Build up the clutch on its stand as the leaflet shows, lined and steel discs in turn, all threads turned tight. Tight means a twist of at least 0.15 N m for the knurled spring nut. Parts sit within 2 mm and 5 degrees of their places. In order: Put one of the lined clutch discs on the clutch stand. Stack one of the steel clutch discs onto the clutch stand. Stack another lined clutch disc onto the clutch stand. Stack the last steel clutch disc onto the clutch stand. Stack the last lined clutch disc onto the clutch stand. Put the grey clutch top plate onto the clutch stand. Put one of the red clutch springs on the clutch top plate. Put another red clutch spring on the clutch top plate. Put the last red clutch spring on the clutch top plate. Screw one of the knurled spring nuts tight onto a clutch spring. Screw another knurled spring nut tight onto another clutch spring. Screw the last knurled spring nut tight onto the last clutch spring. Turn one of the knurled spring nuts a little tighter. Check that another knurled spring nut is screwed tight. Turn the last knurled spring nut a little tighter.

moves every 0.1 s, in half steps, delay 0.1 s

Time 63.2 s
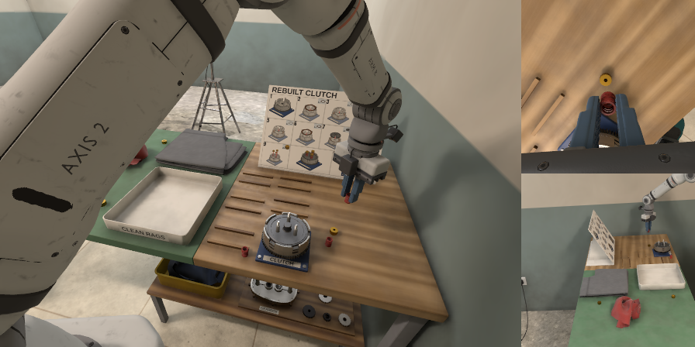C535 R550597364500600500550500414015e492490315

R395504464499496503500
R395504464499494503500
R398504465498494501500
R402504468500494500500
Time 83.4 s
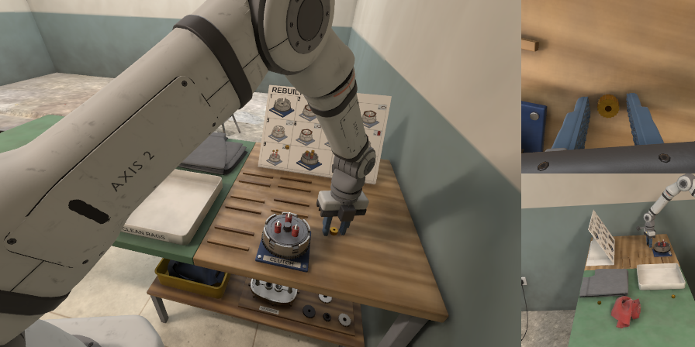C535 R549628364500600500600500507037e500504322

hold
hold
hold
hold
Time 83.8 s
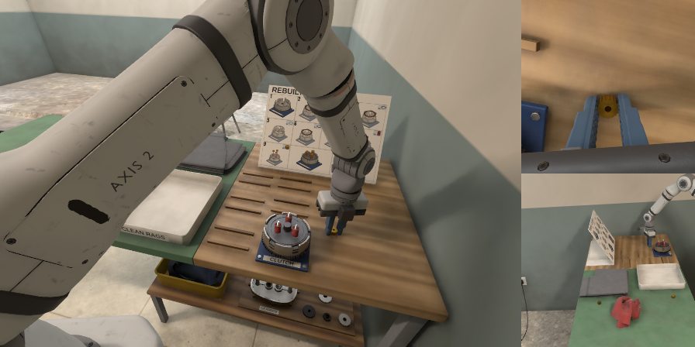C535 R549628364500600500600500507019e500504322

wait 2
R502486499499490498500
R500464500499474498500
R495438498500448500500
R488422495500424500500
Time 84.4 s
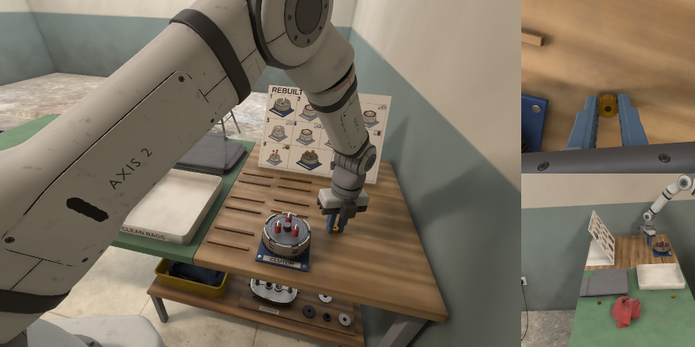C535 R549624365500600500599500516019e498501322

R480414493500412500500
R469418490500410500500
R456430483498412501500
R443446479498414501500
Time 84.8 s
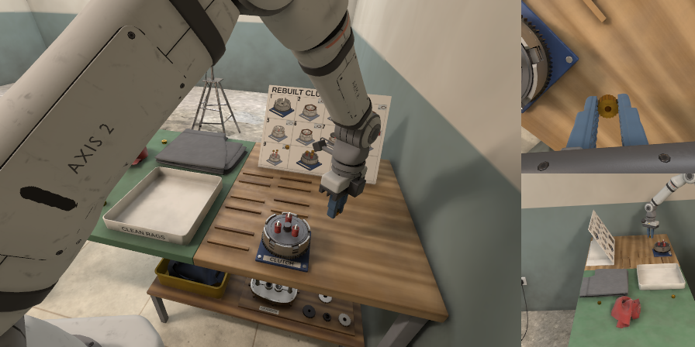C535 R545607363500600500572500570019e491490316

R429466475500412500500
R421482473500410500500
R417494471498410501500
R415500472498410501500
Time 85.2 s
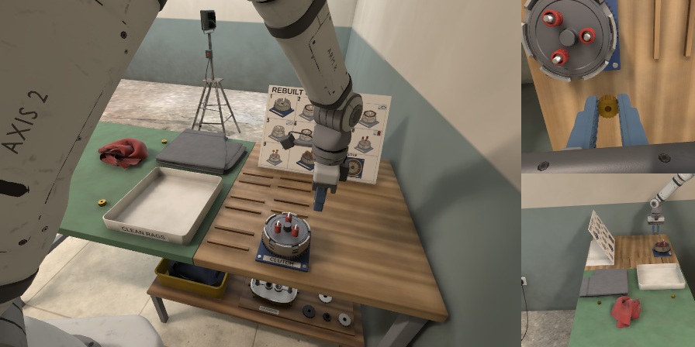C535 R531598358500600500515500599019e480478310

R417504471500412500500
R423506472500418500500
R442508478500444500500
R463510486498472501500
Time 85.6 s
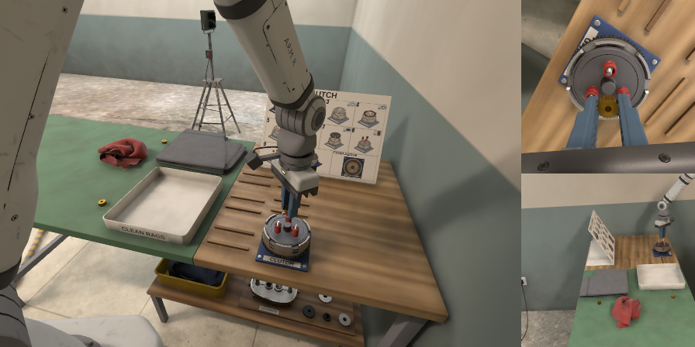C535 R513598352501600500452500588019e470472306

R483508494498490501500
hold
hold
hold
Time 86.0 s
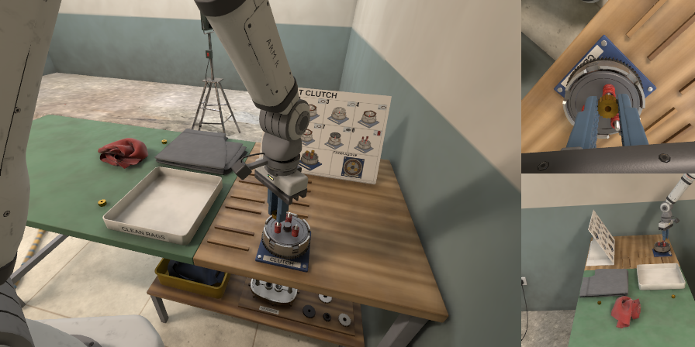C535 R508599350500600500441501581019e468470305

R506514503
R511524508
R508526507
R504522503
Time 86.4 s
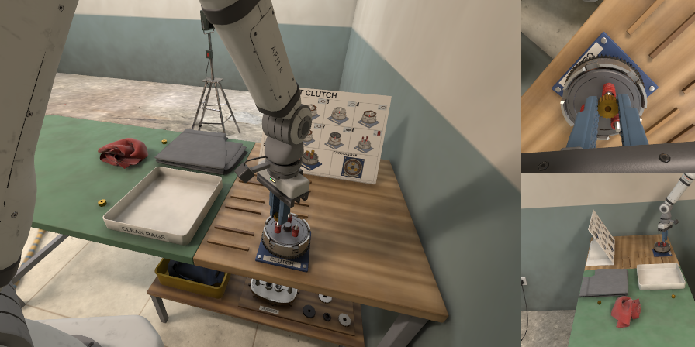C535 R510602351500600499441501581019e470472307

R500518500
R500518500
R500512500
hold
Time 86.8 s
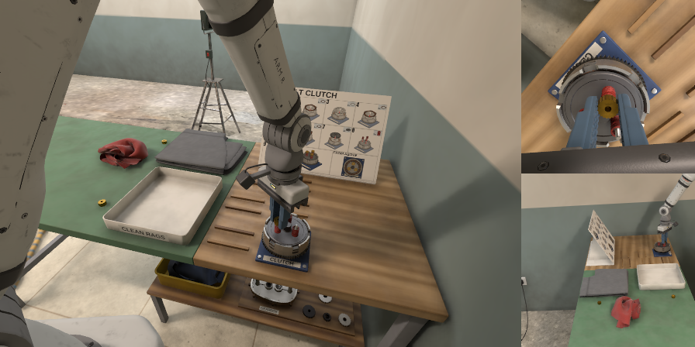C535 R510606351500600499441500581019e472474309

hold
R500502500502546499500
R500502500502592499500
R500504500503610501500
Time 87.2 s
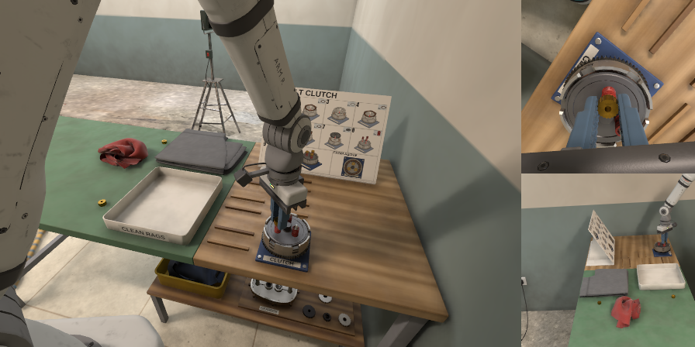C535 R510606351500600500461500592019e472474309

R500504500503612501500
R500502500501614502500
R501502502501614502500
R501502502500612500500
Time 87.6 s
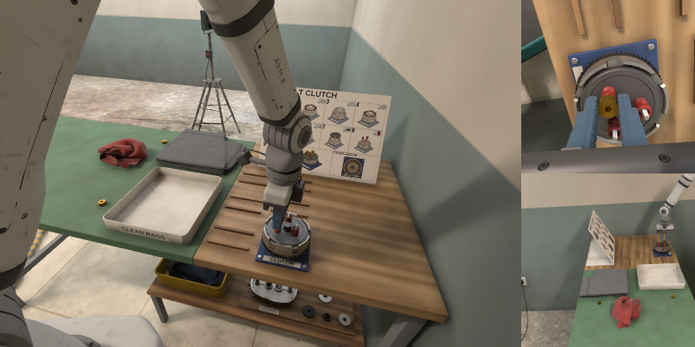C535 R510606351500600500542500591019e472474309

R501502502502612499500
R501502502502614499500
R501502502503614501500
R501502502503612501500
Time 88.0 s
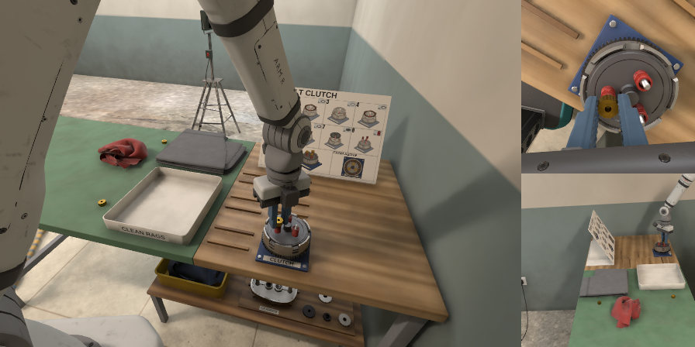C535 R510606351500600499595500530019e472474309

R501502502502612499500
R501502502500614500500
R501502502503614501500
R501502502502614499500
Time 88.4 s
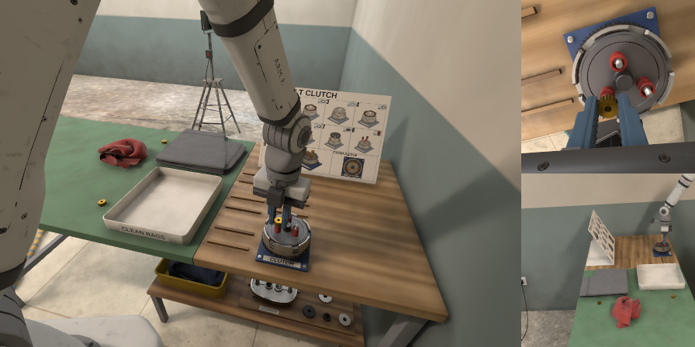C535 R510606351500600500586500449019e472474309

R501502502500614500500
R501502502502612499500
R501502502502612499500
R503502501503614501500
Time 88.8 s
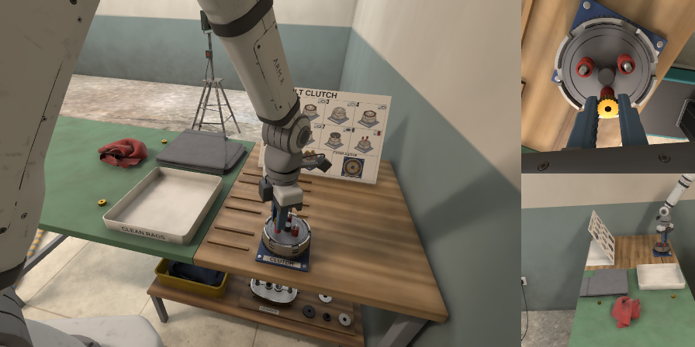C535 R510606351500600500520500402019e472474309

R503502501503614501500
R503502501502612499500
R503502501502612499500
R503502501502614499500
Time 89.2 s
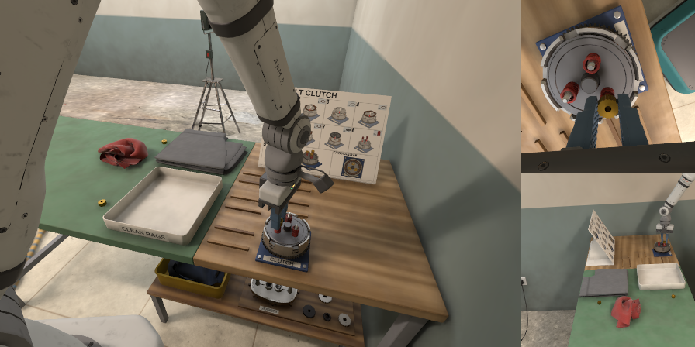C535 R510606351500600500441500419019e472474309

R503502501502614499500
R502502499502612499500
R502502499502612499500
R500502500502614499500
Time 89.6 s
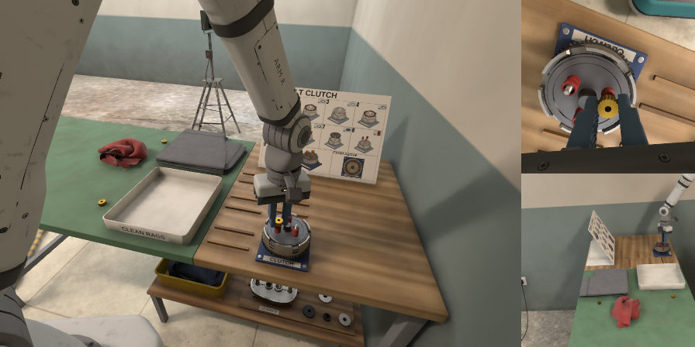C535 R510606351500600499401500489019e472474309

R500502500502606499500
R500502500502566499500
R500502500502524499500
hold
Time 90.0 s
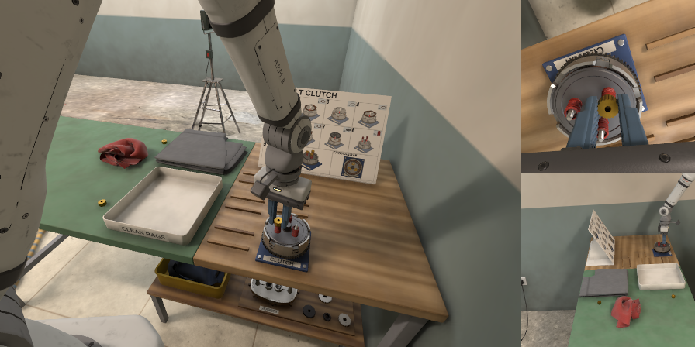C535 R510606351500600500412500548019e472474309

hold
R500502500500500500510
R500502500500500500508
hold
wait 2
